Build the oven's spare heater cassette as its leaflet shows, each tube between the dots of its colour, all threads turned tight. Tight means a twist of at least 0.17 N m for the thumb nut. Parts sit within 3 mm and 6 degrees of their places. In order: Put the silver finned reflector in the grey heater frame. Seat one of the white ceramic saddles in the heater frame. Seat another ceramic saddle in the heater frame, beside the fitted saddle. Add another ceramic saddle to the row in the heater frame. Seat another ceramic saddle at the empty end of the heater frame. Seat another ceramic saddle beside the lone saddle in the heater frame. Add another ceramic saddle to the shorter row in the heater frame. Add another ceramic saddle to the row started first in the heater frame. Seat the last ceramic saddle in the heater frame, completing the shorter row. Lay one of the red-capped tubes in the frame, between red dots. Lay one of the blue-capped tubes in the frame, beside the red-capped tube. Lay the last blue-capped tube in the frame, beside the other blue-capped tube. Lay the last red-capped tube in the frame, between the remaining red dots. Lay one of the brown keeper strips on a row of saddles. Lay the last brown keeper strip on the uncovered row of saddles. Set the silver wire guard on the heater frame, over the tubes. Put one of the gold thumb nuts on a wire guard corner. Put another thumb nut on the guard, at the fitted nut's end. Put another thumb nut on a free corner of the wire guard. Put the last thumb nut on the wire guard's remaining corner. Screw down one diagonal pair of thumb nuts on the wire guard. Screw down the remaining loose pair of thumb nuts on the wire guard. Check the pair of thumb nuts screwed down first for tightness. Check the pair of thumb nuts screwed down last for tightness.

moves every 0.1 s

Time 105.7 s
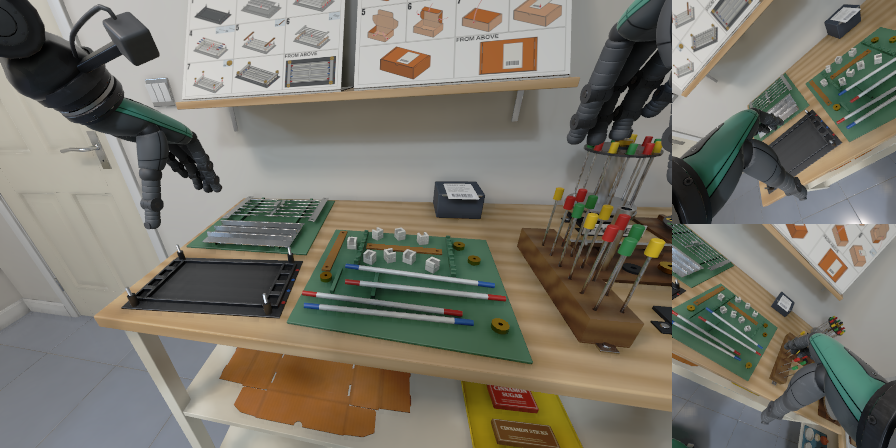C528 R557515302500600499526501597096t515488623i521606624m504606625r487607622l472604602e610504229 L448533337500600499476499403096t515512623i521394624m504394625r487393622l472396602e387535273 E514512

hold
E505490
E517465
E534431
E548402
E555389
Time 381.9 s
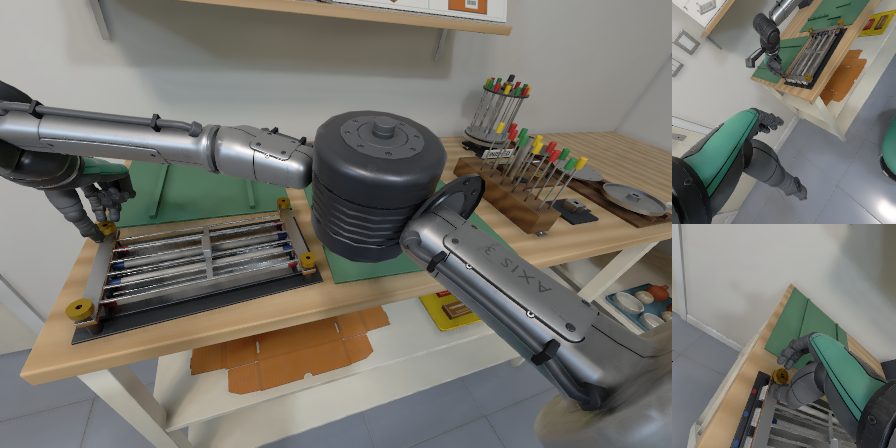C540 R419577334499600501473499596032t515523625i524570625m506570626r490541561l478540557e511528296 L393543233500600500485500401096t515512623i521394624m504394625r487393622l472396602e406534140 E478525

Rr500498503l500500502
Rr500499503
Rt500501500r500500502
hold
Rr500501501 Lr500502500
Rr500501501l501499501 Li501500500m501500500r500520501l501508504
Rr500501501 Li502500500r501552487l503537506
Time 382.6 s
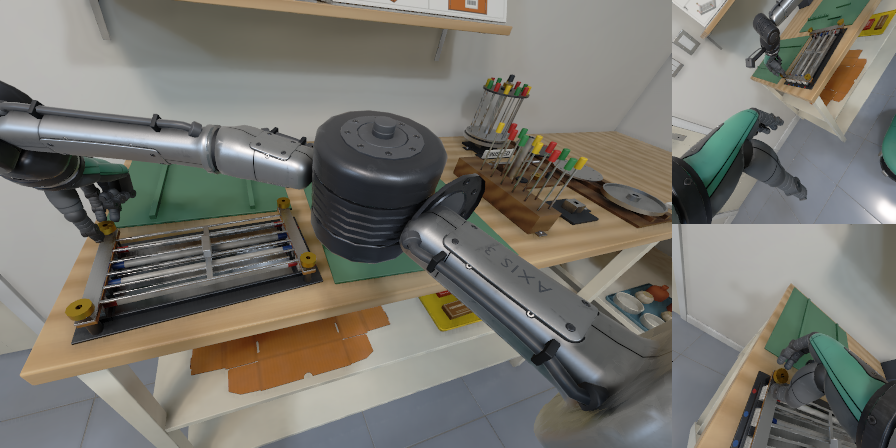C540 R419577333499600501473499596031t515524625i524570625m506570626r490540565l478540559e511528296 L393543233500600500485500401096t515512623i521394624m504394625r488398622l472397603e406534140 E478525

Lm502500500r502563458l507561486
Li502500500r502544447l506556458
Lr502517459l505529452
Lr501502485l501505470
Lr500500498l500499490
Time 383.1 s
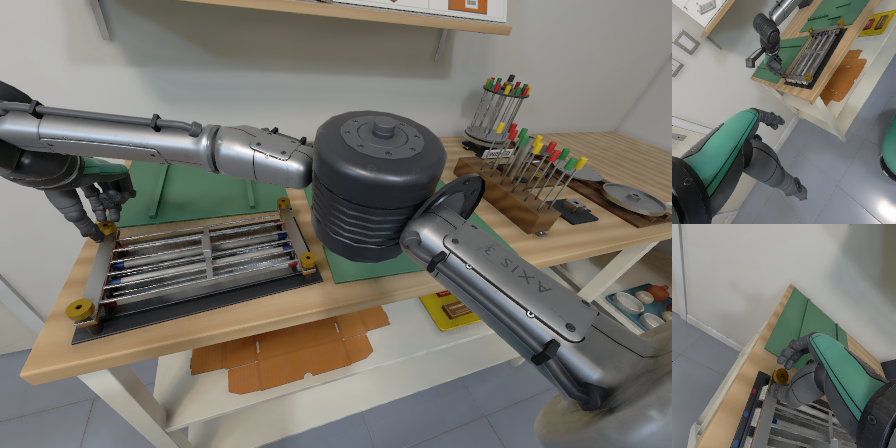C540 R419577333499600501473499596031t515524625i524570625m506570626r490540566l479539560e511528296 L393543233500600500485500401096t515512623i524395624m506394625r490460570l479462565e406534140 E478525

R501498500 L501500502t500498501i500506501m500503500r500500497l500499497
R502490500 L503504511500497500500t500492501i500511501m500508500
R507482502t500499500 L506508523500494500500t500489501i500514501m500512500l500500499
R522484509500497500500 L509514536500490500500t500488501i500512500m500512500
R538492516500493500500e543495526 L512517547501488500500t500488500i500511500m500512500
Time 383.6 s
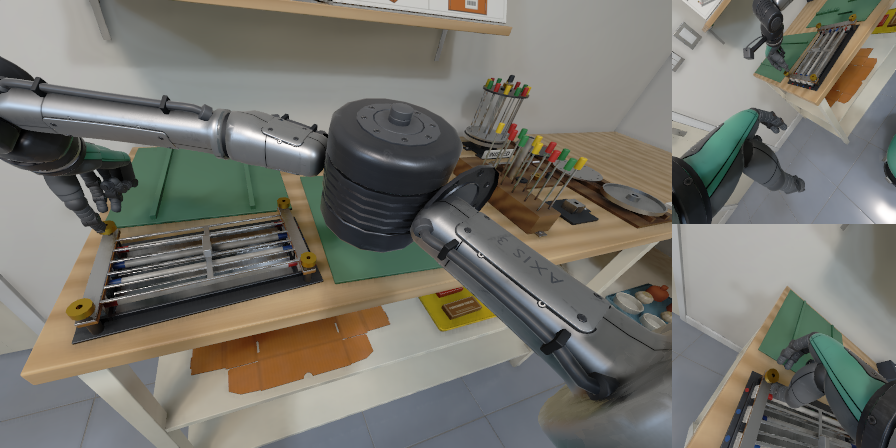C540 R423572335499600501472499596032t515523625i524570625m506570626r490540566l479539560e516526299 L395546242500600500493500400080t515502624i524409626m506405625r490460567l479461560e403532143 E478525

R547497521500492500500e553496527 L514519553501487500500t500488500i500511500m500512500
R549499521499492500500m500501500e554498522 L516519553501486501500t500488500i500511500m500512500
R549500520499492499500e554500517 L519519551501485501500t500488500i500511500m500512500
R549500519499492499500e552503513 L523519549501484500500t500489500i500505500m500512500
R549500520499492499500e550505509 L528520546501477500500t500490500i500505500m500505500
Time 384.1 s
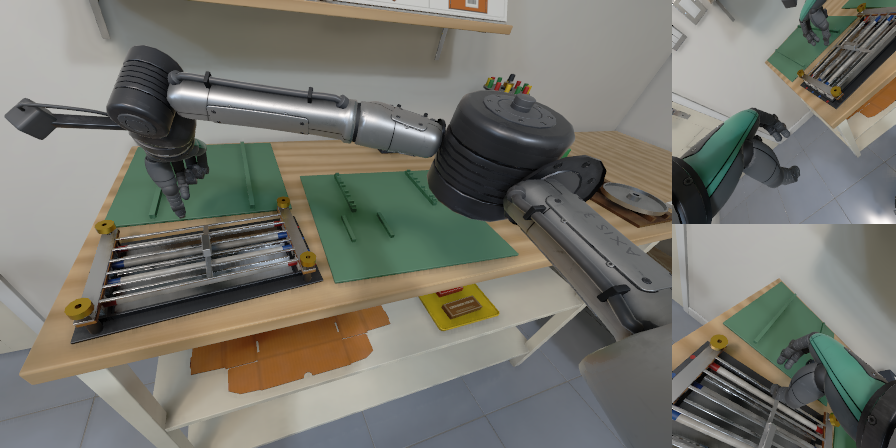C540 R448571345500600501459499591032t515523625i524570625m506571626r490540566l479539560e543525309 L403556268501600499518499402045t515484624i524425626m506423625r490460567l479461560e386529165 E478525

R549500521499492500500i500501500e551502504 L532520544501469501500t500497500i500504500m500505500
R549500521499492500500 L537518541501465501500t500497500
R549499520500492500500 L541517538502464500500
R548500519499492499500 L543518534501464500500t500492499i500504499m500504499r500499498l500500499e510520604
R545500518499493499500t500499500 L543517531501466501500t500499500i500501500m500501500r500500499l501500500e521505594
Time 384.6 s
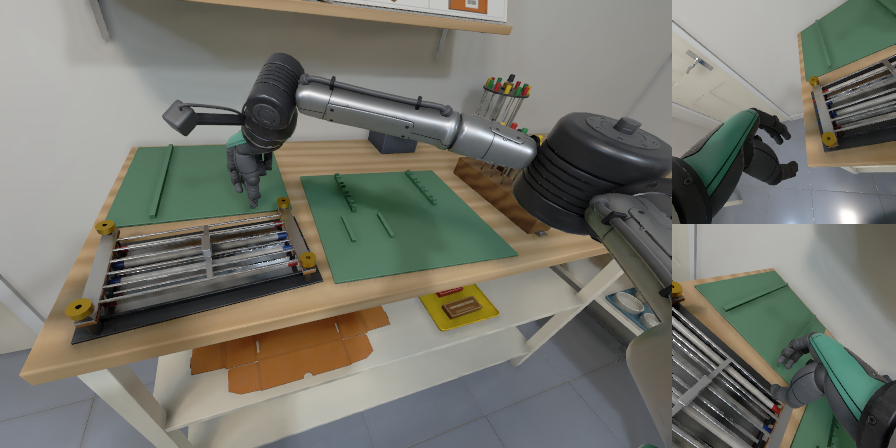C540 R473571355500600501446499584033t515523625i524571625m506571626r490540566l479539560e568528309 L422567288502600500570499428034t515478624i524429625m506429625r490460566l479461560e380541212 E478525

R535500515499494500500 L535513525500473501500i500499500e522490570
R524499510500496500500 L524510517500482501500l500500501e517480543
R513500504 L511506508500490501500i500499500e510482521
R505499501500499500500 L504502502e504488508
L501500500500499500500e500493501
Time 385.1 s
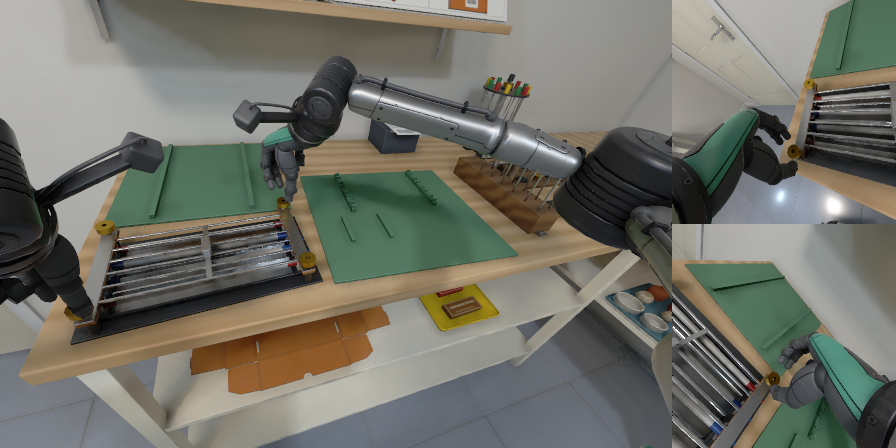C540 R485571359500600500441500580034t515522625i524571625m506571626r490540566l479539560e578529307 L433571296499600500588500452034t515478624i524429625m506429625r490460566l478461560e388534234 E478525

R500500500 Le500494500
hold
Le499493498
hold
hold
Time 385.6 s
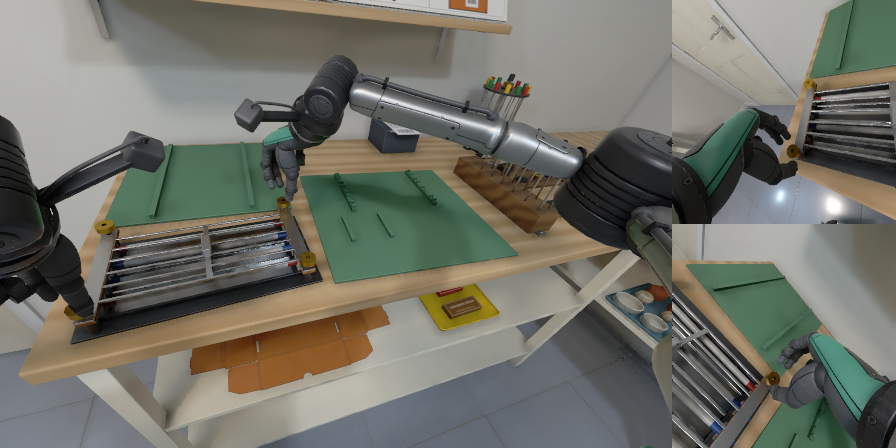C540 R485571359500600500440500580034t515522625i524571625m506571626r490540566l479539560e578529307 L433571296500600500588500452034t515478624i524429625m506429625r490460566l478461560e388531233 E478525

L500500500500499500500
hold
hold
R501505499 L498501501e499497498
R501511499 L496502503e499493497
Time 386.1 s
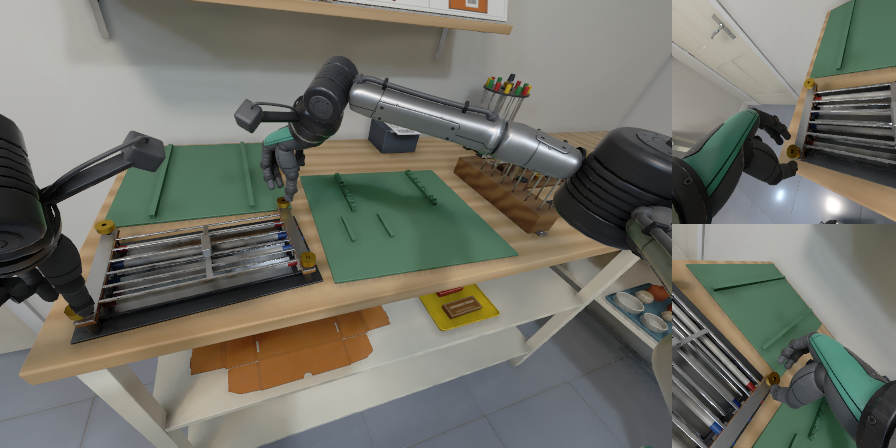C540 R485572359500600500440500580034t515522625i524571625m506571626r490540566l479539560e578529307 L433571296500600500588500452034t515478624i524429625m506429625r490460566l478461560e388531233 E478525

R501515499 L497505502e498495497
R500515500 L499508501e499496498
R500512500 L500512500e498497498
R500507500 L500512500e499493498
R501505499 L500512499e499497499
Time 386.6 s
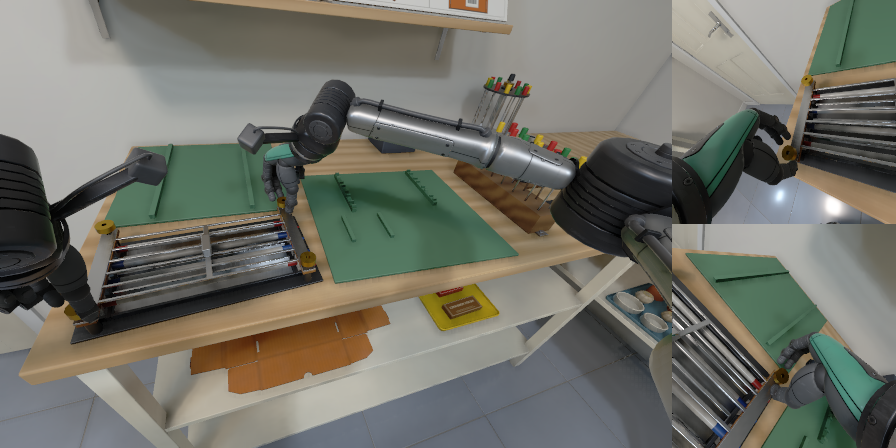C540 R485578359500600500440500580034t515522625i524571625m506571626r490540566l479539560e578532307 L432576297500600500588500452034t515478624i524429625m506429625r490460566l478461560e387528232 E478525

L500508500e499499499
hold
L501502500
hold
hold
R500499500t500497500i500502500m500502500 L500499500t500501500i500498500m500498500
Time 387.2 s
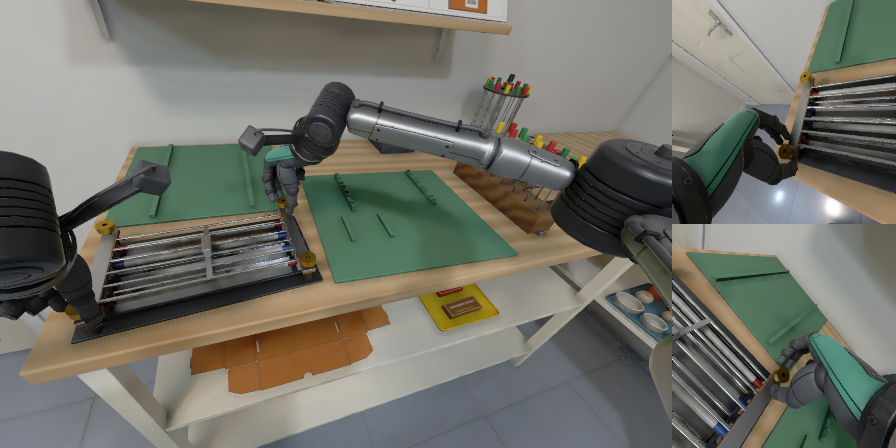C540 R485578359500600500440500580033t515523624i524571625m506571626r490540566l479539560e578532307 L432578297499600501588501453034t515478624i524429625m506429625r490460566l478461560e388528233 E478525

R500496500 L500497500
R500495500t500497500 L500497500i500498500
Rt500499500 Lt500501500
R500498500500499500500
R500499500500496500500
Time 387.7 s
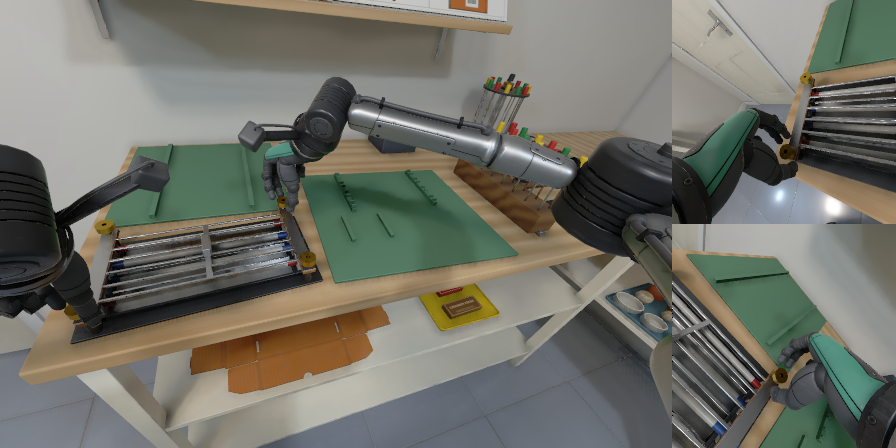C540 R485577359500600500440500580038t515520624i524573625m506573626r490540566l479539560e578531307 L432577297500600500588500453037t515479624i524427625m506427625r490460566l478461560e388527233 E478525

R500499500500480500500t500501500
R500499499500463500500
R500499500500453500500
R500499500500451501500
R500499500500449501500e477508507
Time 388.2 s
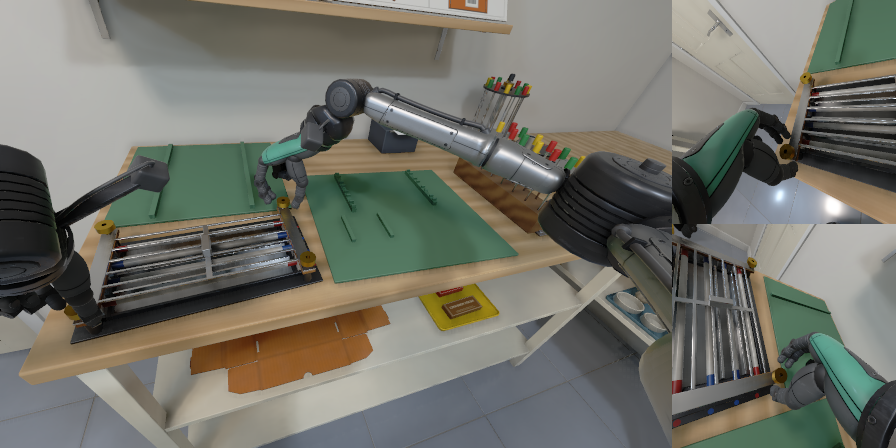C540 R485577359500600500403500523037t515521624i524573625m506573626r490540566l479539560e577536307 L432577297500600500588500453037t515479624i524427625m506427625r490460566l478461560e387527232 E478525

R500499500500448500500
R499498500500446500500
R499499500500446500500t500501500i500499500m500499500
R499500500500455501500m500498499
R500500499500470500500t501507499i500497500m500496499r500500499l500500499
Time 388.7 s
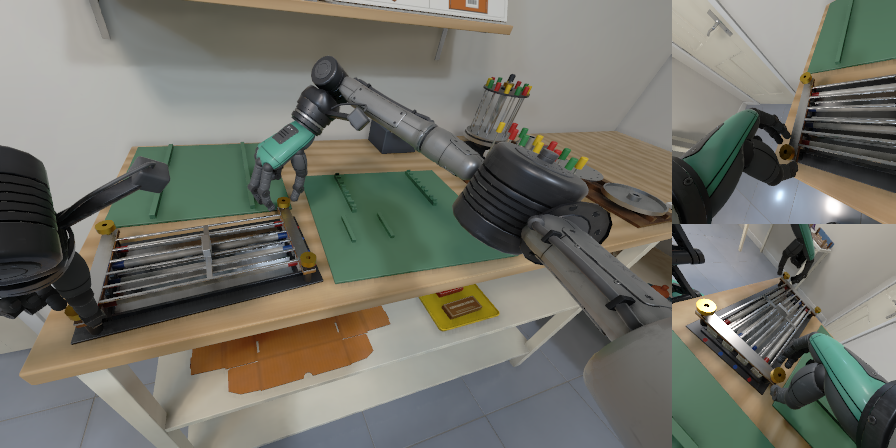C540 R485577359499600500419499442035t515522624i524572625m506571625r490540566l479539560e553537311 L432577297500600500588500453037t515479624i524427625m506427625r490460566l478461560e388527232 E478525

R501500500500484500500t500503500m500497500r500500501l501500500
R501500500501493499500t500505499m500498499r500501500l500500499
Rt500510498i499494499m500495499r500501498l500501498
Rt500499500i500499500m501500500r500500501l500500501
R500500501500500500500r500499501l500500501
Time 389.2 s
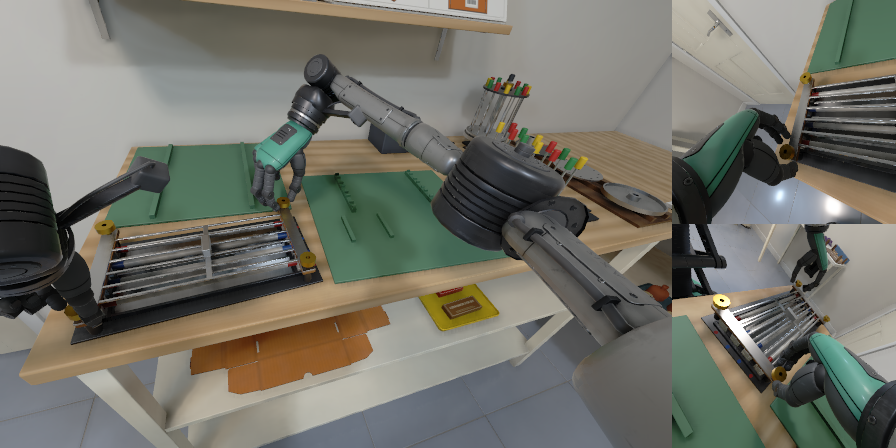C540 R485577359500600500425500434025t515528624i523567625m506567625r490540565l479539559e546536310 L432577297500600500588500453037t515479624i524427625m506427625r490460566l478461560e387527232 E478525

Rt500495501m500503501
hold
Rt500499500m499500500 Lt500499500m500501500
R501500499t500506500i500494500m500494500 L501500500500505500500t500493500i500506500m500506500
R501500497t500508500i500490500m500490500 L501499500500512500500t500488500i500511500m500512500
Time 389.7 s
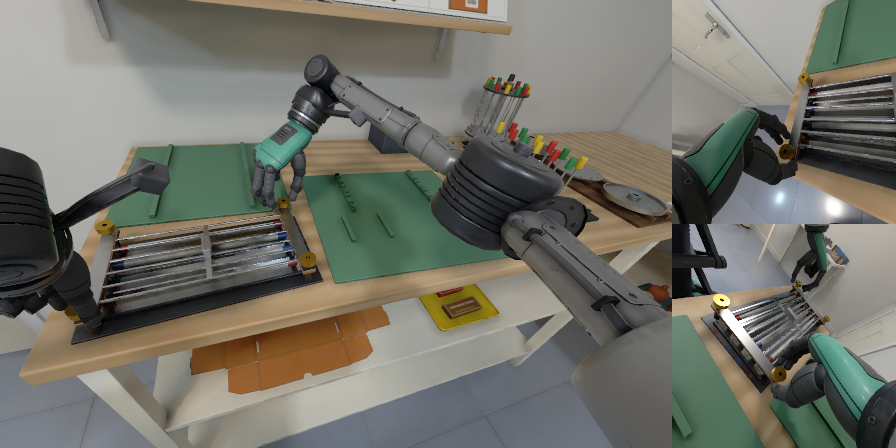C540 R485578359500600500425500434025t515527624i524566625m506566625r490540566l479539560e546536310 L432577297500600500586500448031t515476624i524429625m506430625r490460566l478461560e387527232 E478525

Rt500502500i500499500m500499500 L500499499500516500500t500488500i500512500m500512500
R500500498t501509498i499497499m500497499r500501498l500500499 L500499499500518500500t500499500i500501500m500500499
Rt502517495i499495498m500496497r500500497l501500497 L499500500500514500500t500495498i500498499m500498499r500499499l501500499
Rt502522493i499491497m500492496r500500497 L499500500t501487495i499501498m500502497r500500497l501500497
Rr500500497 Lt502480493i499507498m500507497
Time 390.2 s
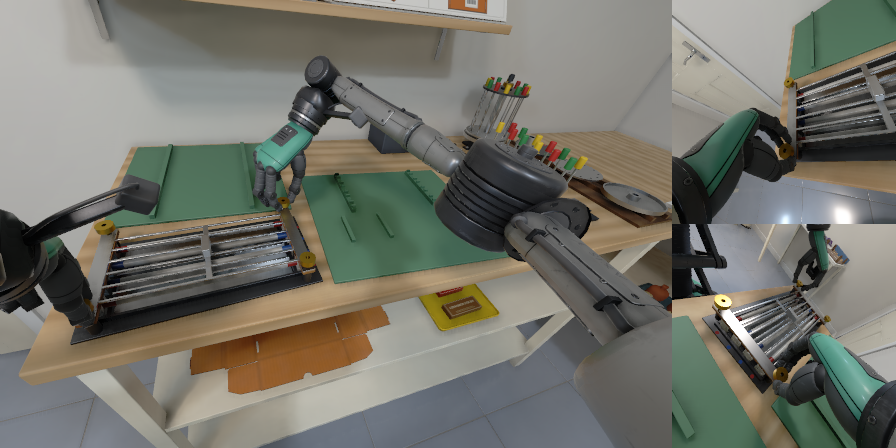C540 R485578359500600500425500434017t515530624i523562625m506562624r490540564l479539557e547536310 L432577297500600500573500431021t516471624i524435624m506436624r490460565l479461559e384528226 E478525

Rt502521493i499492497m500492497r500500497l501500497 Li499506498r500500497l501500497
R499499499500512500500r500500497e520501502 L499499500501511500500t501481494i499506499m500508498r500500497l501500497
R499499500500532500500r500500497 L499499500500528500500t501481494r500500497
R499500499500547500500r500500497l500500498 L499498500500542500500r500500497l500500498e487503458
R499500499500554500500t503520493l500500498 L499499500500549500500m500508497r500500497l500500498
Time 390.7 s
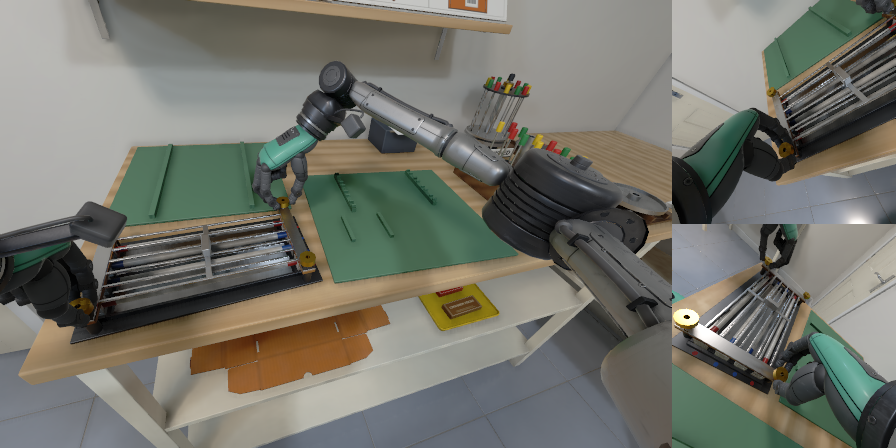C540 R485578359501600500406501466016t514531624i524561624m506562624r490540560l479539554e562538310 L432577297500600499546499411016t517469624i523438624m506437624r490460560l479461555e381529217 E478525

R499500499500556501500e551493491 L499499500500551500500i500506498l500500498
R499500500500554501500r500501498l500501498 L498499500500549499500t499482494r500499498l500499498
R499500500500552501500 L499499500501547499500
R499500500500550500500 L499499501501545499500
R498500500500550500500r499501499l500501499e502494499 L499500501500545500500t498482494r499499499l500499499
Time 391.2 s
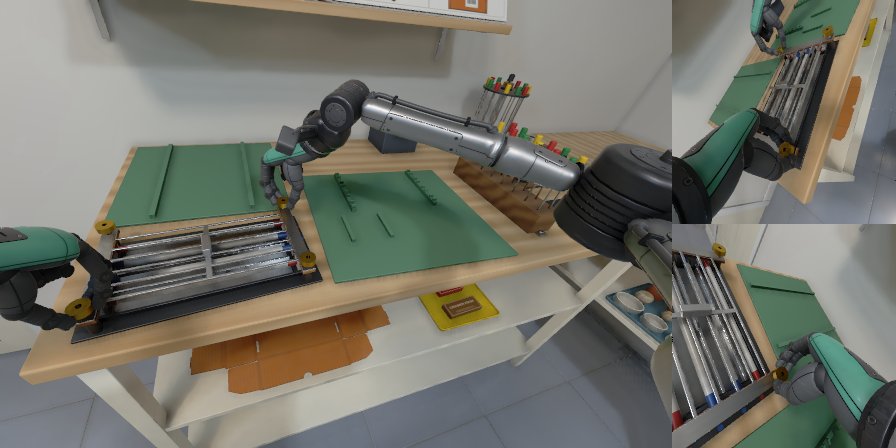C540 R485577359501600500422501563016t514531624i524562624m506562624r491541557l479540551e580533306 L432577297499600500456499410016t518468624i524438624m506437624r491459558l479460552e378532203 E478525

R498500501500552500500 L498500501500546500500
R499500501501555500500 L498500501500549499500e502502520
R499499501501558500500t504520494r500502499l500501500 L498500501499552499500r500499499l500499499
R499499501500559499500 L499500501499553500500
R499499501500559499500e449492507 L499500501500554500500t497484494i498507498m499510496r500498499
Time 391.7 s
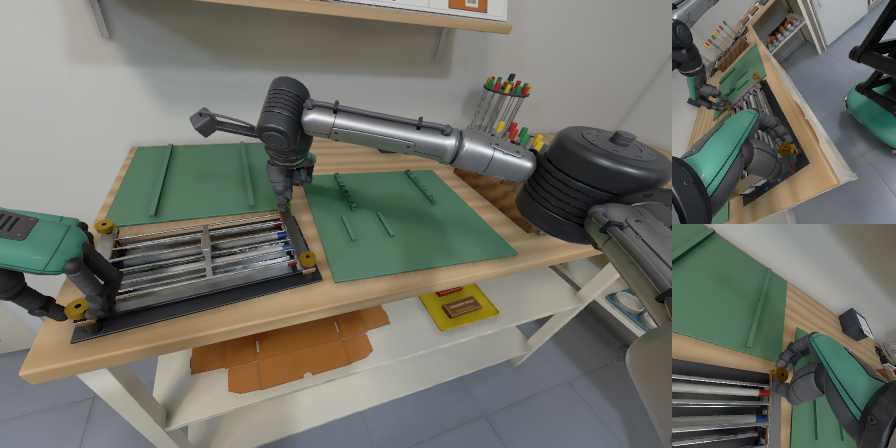C540 R485577359499600500509501600016t514531624i524561624m506562624r490543556l478542551e568531309 L432577297499600500403499478016t518467624i524437624m506436625r490458556l478458551e380534215 E478525

R499499501500559499500 L499500501499554500500
R499499501500559499500e442496500 L499500501499553500500e518500546
R499500500500559499500e440490495 L499500501499553500500
R499500500500558498500t506520493e440485489 L499500501499552500500
R499499500499556499500e440489485 L499500501499550501500
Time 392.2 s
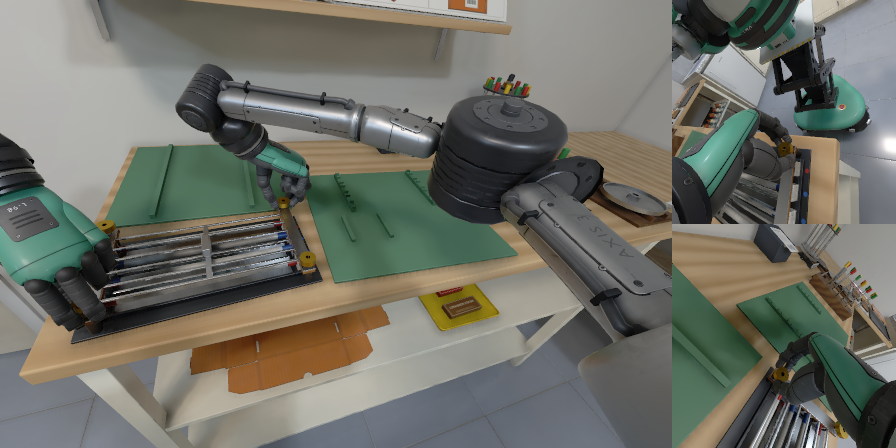C540 R485578359500600501590500545016t513531624i524561624m506563624r490543556l478542551e540526309 L432577297501600501424500565016t517467624i523437624m505436625r490457556l478458551e389534236 E478525

R499499500499548499500e447496483 L500500501499543501500e521490528
R499499500500534499500t506518494i498493498 L500500501499532501500e515485519
R499499500500520500500 L499500500499519501500e509486510
Rt506517494 L499500500500508501500t497487495i500506498m501510496
Lt497489497i500504499m501509497e501493500
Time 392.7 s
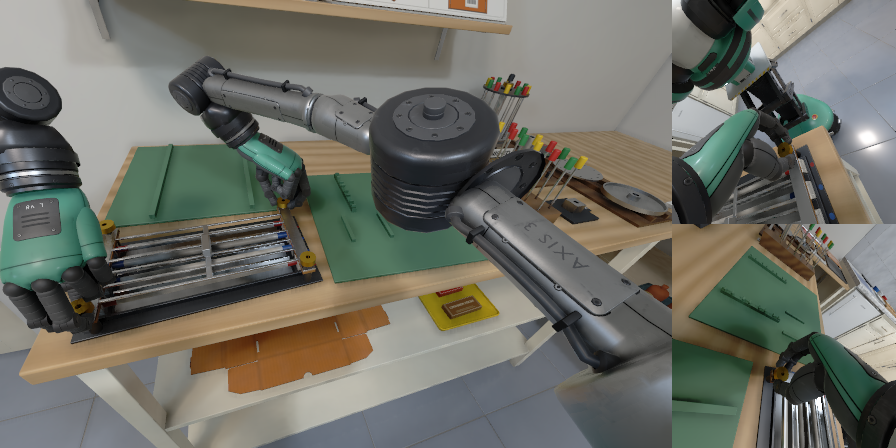C540 R485578359500600501600500503016t514532624i523562625m506563625r490543556l478542551e523525303 L432577297500600500456500590016t515468623i523438624m506436625r490457556l478458551e396529245 E478525

Lt498486495i499505498m500510496
Lt499484495
Li499505498m500511495
Lt500484494
R500499500t503510497i499495498m500495498 L501499500t500491497i500503499m500506497
R502498500t500501500i500499500m500499500 L502498498t500499500i500501500m499501500
R503497500t500499500i500501500m500501500 L503497497t500501500i500499500m499499500
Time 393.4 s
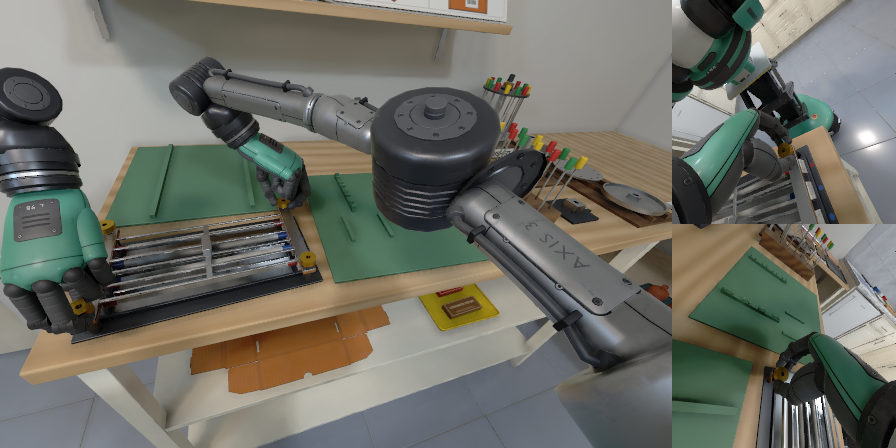C540 R485578359500600501600500503017t514530624i523562625m506563625r490543556l478542551e524525303 L432577296500600500455500589017t515469624i523439624m506436624r490457556l478458551e396528245 E478525

R502497499499500500500t501499500i500502500m500502500 L503497497500499500500t500501500i500498500m500498501
R501498499499491500500t501500500i500503500m500502500e509491502 L502498499500491500500t500500499i500497500m500497500
R501499499499473500500t501499499i500504500m500503500 L501499499500473500500t499500499i500496500m500496500
R501499499499458500500t501493499i500508500m500507500r500499502l500499501 L500499499500458500500t500506500i500492501m500494500r500501502l500501501e482501475
R500499498499450500500t500492499r500498506l501498505 L500499499500450500500t500508500r500502506l501502505
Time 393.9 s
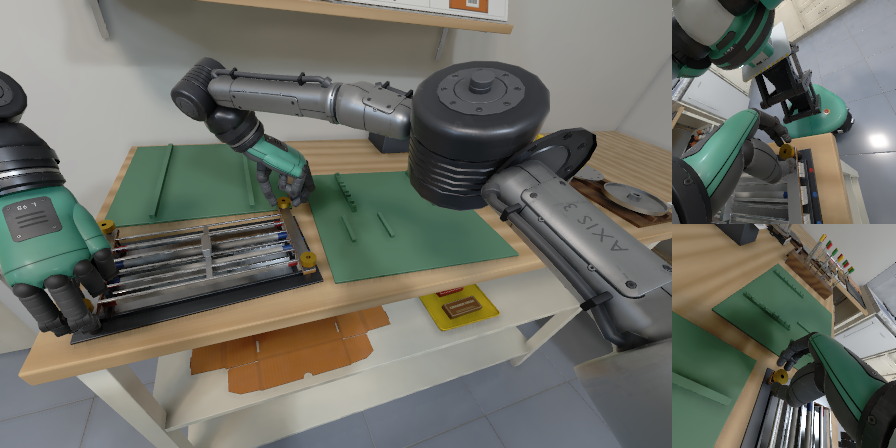C540 R486577359500600500593500535027t515526624i523567625m506568625r490543556l478542551e534519306 L433577296499600500429500570026t514474624i523434624m506431625r490457556l478458551e392529239 E478525

R500499498499447500500t500492500r500499505l500499504e549481506 L500499500501446499500t501508500i500494501m500496500r500501504l500501504
R499499498500445500500t500497501i500502501r500499503l501498504 L500500500501444499500t500503500m500498500r500503505l501502504e478499455
R499499498500445500500t500500501m500501501r500500502l501498503 L499499500501444499500r500502504l501502503
R499500499499445500500r500500502l501498503 L500499500501444500500
R500500499499446500500r500500502l500500502e550501497 L500499500501445500500i500499500l500500502
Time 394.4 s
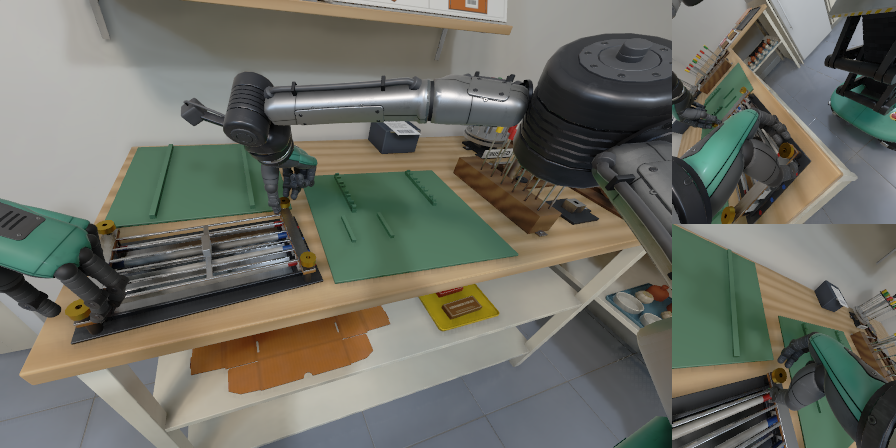C540 R485577359501600500524500597038t515520624i523572626m506573626r490541562l479538557e559514308 L433577296499600500402499481037t515480624i523428625m506427625r490461564l479462557e381529217 E478525

R499500499499447501500t500501500r500500502 L500499500501446499500r500500502
R499500499499447501500r500500502l500500501 L500499500501447499500l500500501e495494465
R499500500499449501500r500500502l500500502 L501499500501449499500r500499501l500500501
R500500500499451501500 L501499500501451500500r500499501l500500501
R500501500499453501500r500499501 L501500500501453500500
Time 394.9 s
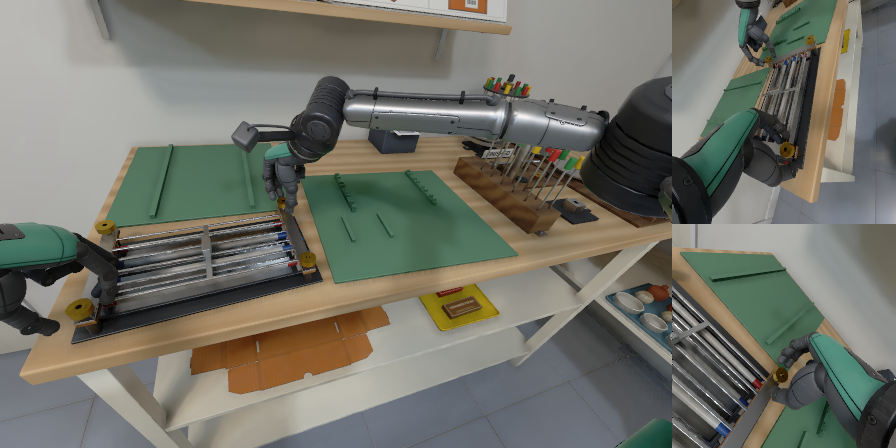C540 R485577359501600500437501577037t515521624i523572626m506573626r490541565l478539560e577519305 L432577296500600500456499410038t515480624i523427625m506427625r490460565l478462559e379527203 E478525

R500500501499454501500r500499501 L500500501501453500500
R499499500499453501500 L500499501500452500500e502489518
R500500500499450501500e485533508 L499499501500450500500
R500500500499447501500 L499499501500448500500
R501501500499446500500 L499500502500446500500
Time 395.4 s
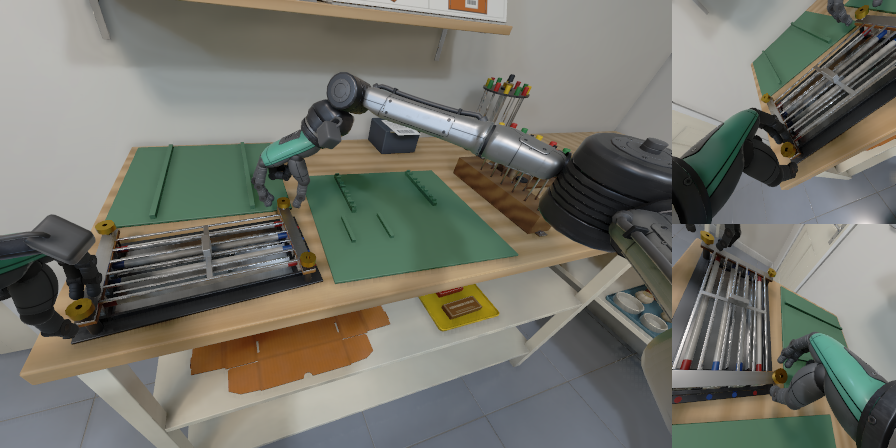C540 R485577359501600500400501503037t515521624i523572626m506573626r490540566l478539560e573532308 L432577296501600500540500408038t515480624i523427625m506427625r490460566l478461559e381521213 E478525

R499500499500449501500t500504500i501497500m500497500 L499501502500449500500t500497500i500503500m501503500e519486550
R499501498500463501500t500505499i500497499m500497499l501500499 L500501500500463501500i500501500m501501500
R500501499500478500500t500501500i500499500m500499500l501500500 L500501499499478501500t500500501i500499500m500499500
R501500499500490499500t500503499i500498499m500498499 L500501499499490501500t500499500i500499500m500500501
R500500500501496499500t500507499i500496500m500496499r500501498l500501498 L500500500499496500500t501492499i500504500m500504500r500500499l501499499
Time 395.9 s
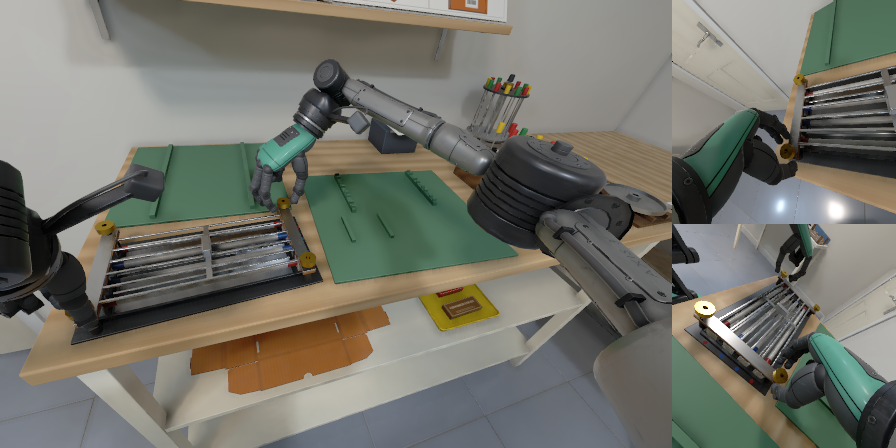C540 R485578359500600500414499449031t515524624i523570625m506570625r490540566l479539560e556535311 L432577297500600500582500443035t515478624i523428625m506428625r490460566l478461559e388518229 E478525

R500500500t500499500i501500500m500499500r500501500l500501500 L500500500t500497500i500502500m500503500r499500500l501500501
R500500500500500500500t500502500i500499500m500499500 Lt500495499r500500499l501500500
Rt500497501i500502501m500502501r500500501l500500501 Lt500502500i501500500r500500501l500500501
Ri500501500 Li500501500
Rt500502500i500497500m500497500 L500500500500499500500i500503500m500503500
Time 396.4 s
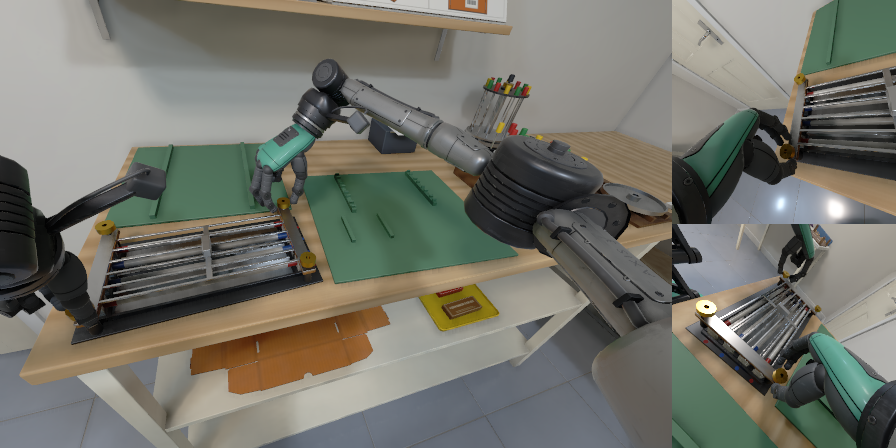C540 R485578359500600500415500448030t515524625i524569625m506569625r490541566l479539560e556535311 L432577297500600500583500445030t515476624i524430625m506431625r490460566l479461560e388518229 E478525

Rt500505500i500494500m500495500 L500499500500496500500i500508500m500509500
R501500500t500506500i500495500m500495500 L501499500500493500500t500499500i500501500m500500501
Rt499500500i500495500m500495500 L501499500500492500500t500492499i500502500m500501499r500500498l500500499
Rt500499500i500495500m500495500 L500500500500493500500t500498500i500502500m500503500r500500499l501500500
Rt500503500i500499500m500499500 L500500500500496500500t500494500i500504500
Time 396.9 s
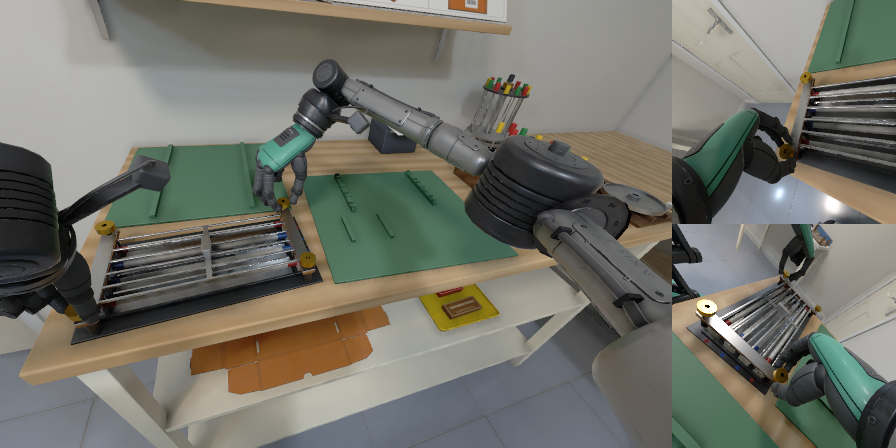C540 R485578359500600500415500448021t515526625i524562626m506562626r490541566l479539560e556535311 L432577297500600500589500454022t515473624i524436625m506436625r490460565l479461559e389518232 E478525

Rt501510498i499497499m500498499r500500499l500500499 Lt500503500i500504500r500500501
Rt502518495i499494497m500495497r500500497l500500497 Lt500502500i500504500m500503500
R500500500500507500500t502520494i498492497m500493496l501500497 L500500500500507500500t501494498i499502499m500503498r500500499l500500499
R499500500500526500500t502520494i499490497m499491496r500500497 L500500500500527500500t501485497i499505498m500506497r500500497l500500497e488500476
R499499499501544499500r500500497l501501498 L501499499500546500500t501484496m500506497
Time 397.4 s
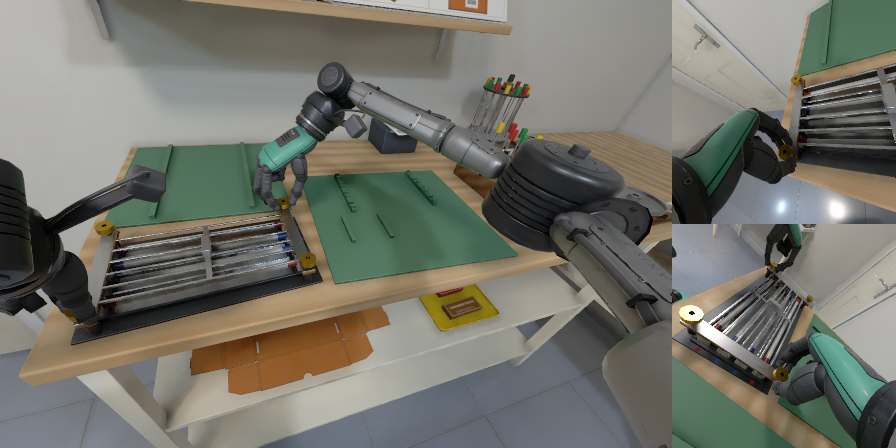C540 R485578359501600500405500469016t515530624i524561625m506561624r490541563l479539557e561535310 L432578297500600499576499435017t516472624i523440624m506439625r490460564l479461558e387518229 E478525

R500499499501553500500t502520494l500500498e551490492 L502498499500554500500t500486497r500500497
R499500500500553501500t503521493i498489496r500500497l500500498 L501499499501555500500t500485496i499505498m499508497r500500497l501499497
R499500500500550501500r500500497l500500498 L501499499501552500500t500484496i499507498m499510496
R500500500500548500500l500501498 L501499499501550500500t500482494i499508497m499511495r500500497
R500500500500547500500r499501497l500501498e506480496 L501499499500548500500r500500497l500500498e496507475
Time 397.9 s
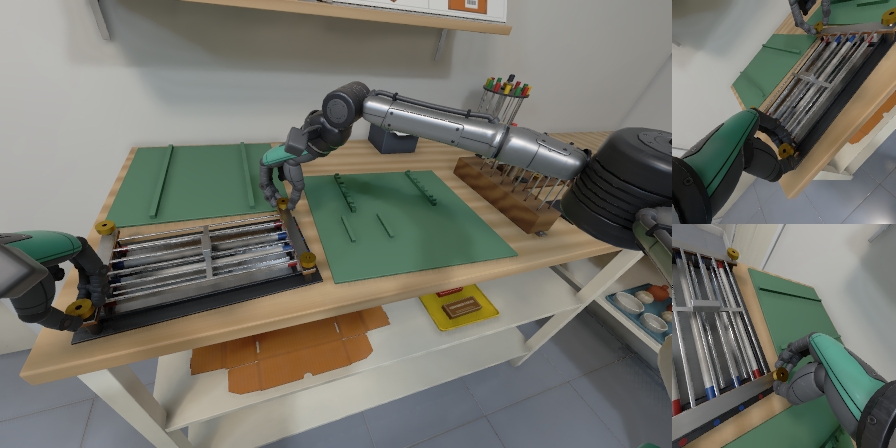C540 R485578359500600500416500554016t514530624i524561625m505561624r491541559l479540553e579529306 L433578297499600499494499400016t516470624i523440624m506439625r490460560l479460554e379525207 E478525

R500500501501547500500e496487500 L500499499500548499500t500482494i499509497m500512495l500500498
R500500501501547500500 L500499499500548499500r500499497l500500498
R500500501501547500500t504521493r500501499l500501499 L500499499501548499500
R500499501500547500500 L500499499500548499500
R501499501500550499500 L500500499500551500500t500481494r499499499l500499499
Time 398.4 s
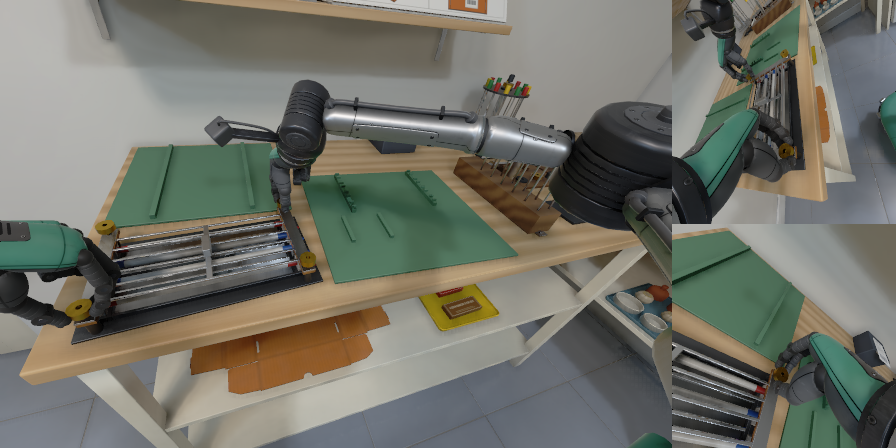C540 R485578359499600500482500598016t514530624i524561625m505561624r490542557l478542552e573524308 L433577296500600499421499439016t516470624i524440624m507439625r490459557l479460552e379527206 E478525

R501499501500554499500 L500500499500555500500e506502536
R501499501500556499500e447493505 L500500499500557500500
R501499501500557499500 L500500499500558500500t500481494r500498499l500499499
R501499501500557498500e443501498 L500500499500558500500
R501499500500556498500e443502494 L500500499499557500500
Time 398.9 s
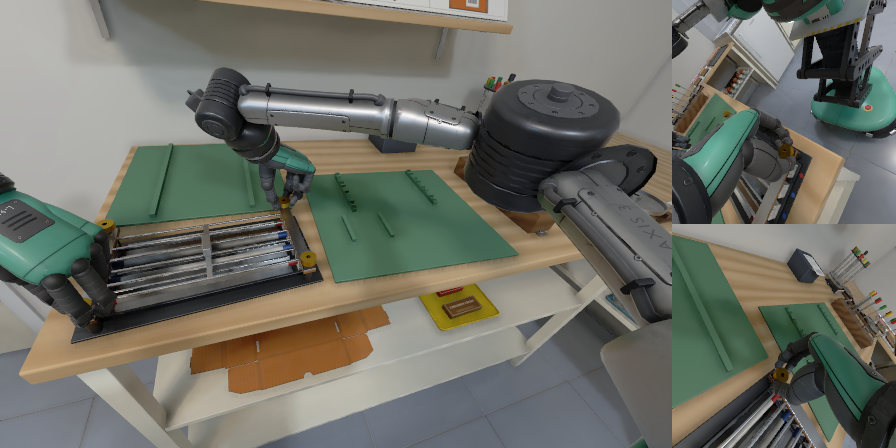C540 R485578359499600500565501576016t513530624i524560625m505561624r490542556l478542552e549522309 L433577296500600501403500525015t515471624i524441624m507439625r490457556l478458551e385529227 E478525

R501499500500556499500e443500489 L499499499499557501500
R501499499500555499500t505521493i497491497m501493497r500501499l500500499 L499499499499556501500t500481494i498506498m499511496
R501498499500543499500t506518495i498492498m501494498e454509486 L500500499500543501500t500483494m499510496
R501499499499528500500t505514496i498494498m500495498 L500500499500527501500t500487496i499504499m500508497
R501498499499514500500t502505499i500497499m499498499l500500501 L500498499500513501500t500495499i500502500m500502499
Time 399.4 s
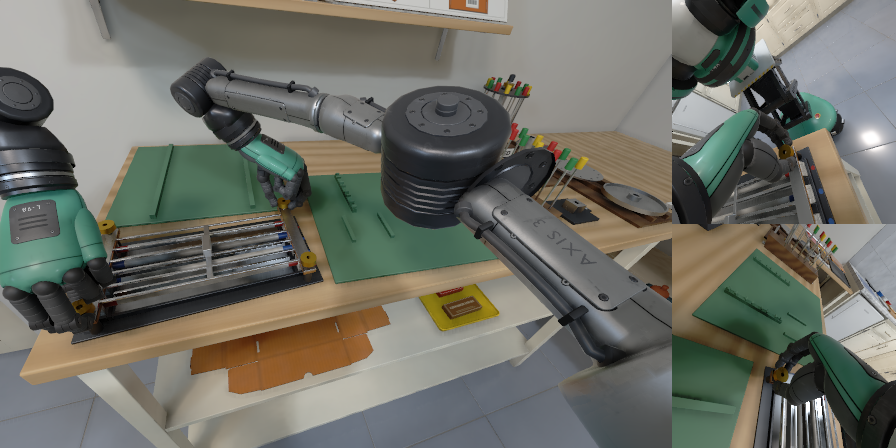C540 R486578359500600501600500505017t514530624i524561625m506561625r490543556l478542551e526525304 L433577296501600500454500589016t515472624i523441624m506440625r490457556l478458551e395529243 E478525

R501497500t499500500i501500500m499500500r500499501 L501498500t500499500i501500500m501499500
R501497500500500500500t499499500i501501500m500501500 Lt499500500i501499500m500498500
R501498499500497500500t500499500i500502500m500502500 L501499500501497501500t500501500i500498500m500497500e499495498
R500498499499482500500t500498500i500503500m500502500e517488505 L501499499501482501500t499501500i500497500m500497500e492496490
R500499500499465500500t501496500i500506500m500505500r500500501 L501499499500465500500t499504500i500494500m500494500r500501501l500500501
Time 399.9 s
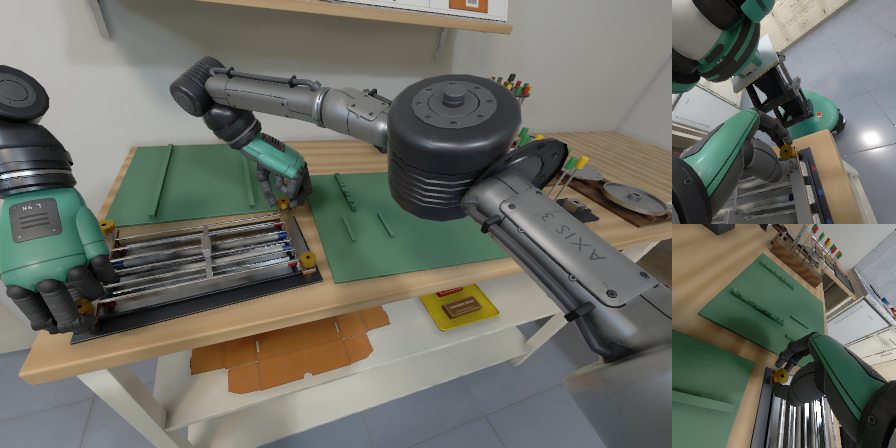C540 R485577359500600500598500520022t512526625i524563625m505564625r490542557l478542552e527523304 L433577296500600500441499581022t515474625i524438625m507436625r490457556l478458551e394527243 E478525

R501499499499453500500t501493500i500509500m500509500r500499502l501498503 L500499500500453500500t499508500i500490501m500491500r500502504l500502504
R500499498500448500500t502495500m501508500r500499506l500499503e549480508 L500499500500447500500t500506500i500491501m500492500l501503504e477501463
R500499499500446500500i499505500r500500504l501498505 L501499500501445500500t500502500i500493501r500501507l500501504
R500500498499445500500r500499503l500500503e550487502 L501499500501445499500i500497500r500501505l500500502e479498453
R500500498499445500500t501500500r500500502l500500503 L501499500501445499500r500501504l500500502
